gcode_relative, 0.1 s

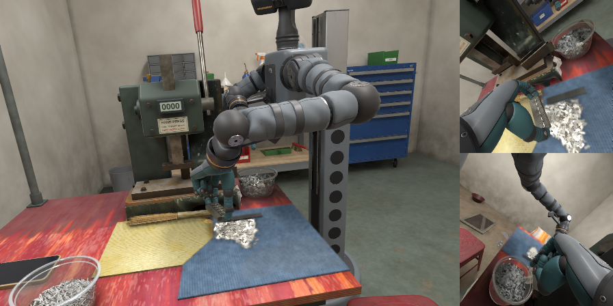R 225 189 137, 0 42 -91, 0 91 42, 0, tips 21 44 80, 18 45 124, 6 43 74, -10 40 66, -22 38 60. L 349 387 57, 3 1 -100, -31 95 0, 71, tips 15 -4 124, 24 -90 125, 6 -90 125, -10 -43 56, -22 -41 51. Camera 392 971 344, -12 -96 -27, -99 15 -7

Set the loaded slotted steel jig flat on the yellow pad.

T2 G91 G1 X12.3 Y3.9 Z-0.1 A0.0 B-0.1 C1.5 S56.4
